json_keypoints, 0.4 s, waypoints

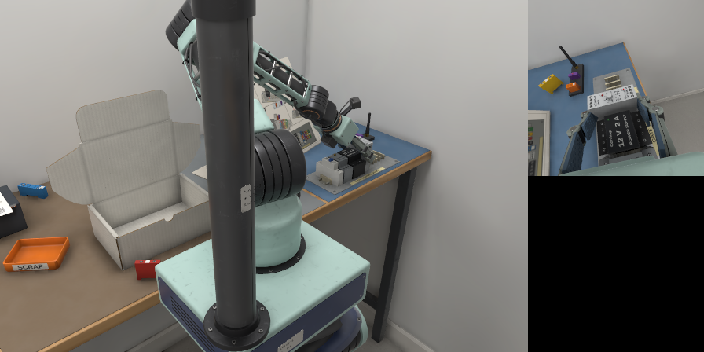R 278 -578 55, -1 -71 -70, -100 1 0, 74. Base. Camera -419 376 617, 67 -56 -49, -65 -76 0
{"arm": {"points": [278.7, -492.8, 138.9, 324.4, -578.7, 54.5, 230.6, -577.7, 54.8]}, "base": [0.0, 0.0, 0.000]}

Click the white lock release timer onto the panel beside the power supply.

{"arm": {"points": [279.3, -492.0, 140.0, 332.6, -578.0, 55.5, 223.7, -576.9, 55.9]}}
